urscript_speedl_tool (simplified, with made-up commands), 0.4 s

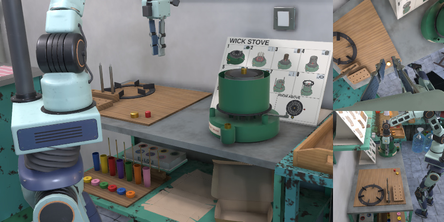R -46 296 1628, 0 100 0, 64 0 -77, 25. Base. Camera 1408, -2 31 95, 100 5 0

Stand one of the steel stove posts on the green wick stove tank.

speedl(in_tool([-0.046, -0.237, 0.030, 0.00, 0.00, 0.00]), a=5)
rq_move(208)
set_base([0.000, 0.000, 0.000])
